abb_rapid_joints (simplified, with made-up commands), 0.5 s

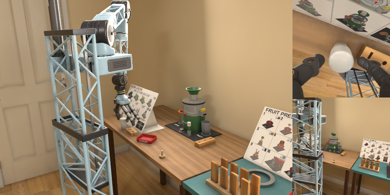R joints -38 69 5 120 37 -9 89, 396 304 87, 0 -3 -100, 8 -100 3, 66, tips 0 -46 176, 30 124 158, 0 44 178, -30 125 157. Torso joints 845. Camera -668 -1169 707, 64 73 -25, 74 -67 -5
MoveAbsJ [-38.3,68.8,4.5,119.7,36.5,-9.4,89.0], v10, fine, tool0;
g_MoveTo 66.4;
Set_thumb [0.0,-46.2,176.0];
Set_index [30.3,123.9,157.7];
Set_middle [0.0,43.5,177.9];
Set_ring [-30.3,124.9,156.6];
Set_torso [844.9];

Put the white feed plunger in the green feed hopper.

MoveAbsJ [-38.2,68.9,4.6,119.7,36.4,-9.5,89.0], v10, fine, tool0;
g_MoveTo 52.6;
Set_thumb [0.0,-38.4,176.1];
Set_index [30.3,124.7,157.3];
Set_middle [0.0,35.8,178.0];
Set_ring [-30.3,124.8,156.7];
